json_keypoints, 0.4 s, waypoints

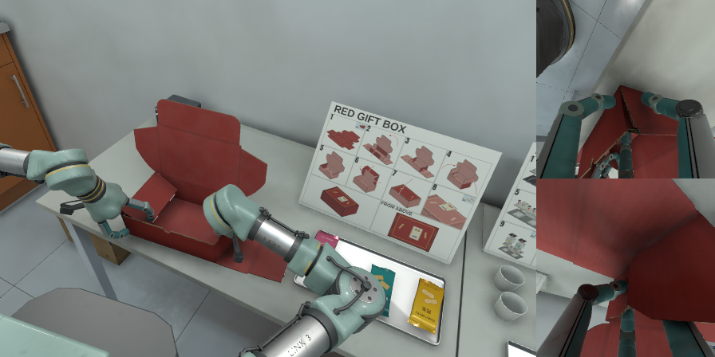R 542 -116 40, 53 17 -83, -6 99 16, 0, tips 0 -5 144, 5 7 144, -4 7 145. L 456 123 47, 32 -17 -93, 56 83 4, 55, tips 0 34 146, 21 -12 144, -43 -24 146. Base. Camera -19 -334 746, 72 17 -67, 28 -96 6
{"right": {"points": [477.9, -136.2, 140.1, 542.3, -126.1, 38.9, 541.1, -106.4, 42.1], "thumb": [0.0, -5.5, 144.4], "index": [5.4, 7.0, 144.4], "middle": [-3.7, 6.7, 145.4]}, "left": {"points": [418.3, 143.4, 159.3, 477.4, 154.2, 48.8, 435.1, 92.0, 45.8], "thumb": [0.0, 33.6, 145.8], "index": [21.1, -12.4, 144.4], "middle": [-42.5, -23.8, 146.2]}, "base": [0.0, 0.0, 0.000]}

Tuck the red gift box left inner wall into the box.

{"right": {"points": [480.2, -135.9, 128.3, 542.7, -145.9, 22.1, 539.3, -87.4, 31.2], "thumb": [0.0, 22.2, 124.2], "index": [-25.0, -15.0, 113.8], "middle": [27.8, -17.0, 111.7]}, "left": {"points": [434.9, 166.4, 152.3, 477.3, 151.1, 37.2, 442.4, 103.4, 46.2], "thumb": [0.0, 33.4, 145.8], "index": [20.7, -11.7, 144.8], "middle": [-19.3, -11.0, 144.1]}, "base": [0.0, -0.1, 0.000]}
